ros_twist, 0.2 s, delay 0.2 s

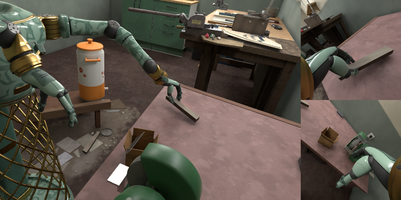R 363 -91 932, 0 0 -100, 100 0 0, 81, tips 13 -10 103, 18 89 104, 3 90 105. L 530 415 771, 35 -9 -93, -43 -90 -7, 19, tips 12 -22 104, 17 -54 105, 3 -54 105. Camera 717 -407 1250, -30 81 -51, 91 40 10

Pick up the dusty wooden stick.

right_twist: {linear: {x: 0.000, y: 0.000, z: 0.000}, angular: {x: 0.00, y: 0.00, z: 0.00}}
right_gripper: {position: 0.081}
right_thumb: {thumb_x: 0.000, thumb_y: 0.000, thumb_z: 0.000}
right_index: {index_x: 0.000, index_y: 0.000, index_z: 0.000}
right_middle: {middle_x: 0.000, middle_y: 0.000, middle_z: 0.000}
left_twist: {linear: {x: 0.007, y: -0.076, z: 0.134}, angular: {x: 0.53, y: 0.12, z: -0.44}}
left_gripper: {position: 0.005}
left_thumb: {thumb_x: 0.000, thumb_y: 0.000, thumb_z: 0.000}
left_index: {index_x: 0.000, index_y: 0.000, index_z: 0.000}
left_middle: {middle_x: 0.000, middle_y: 0.000, middle_z: 0.000}
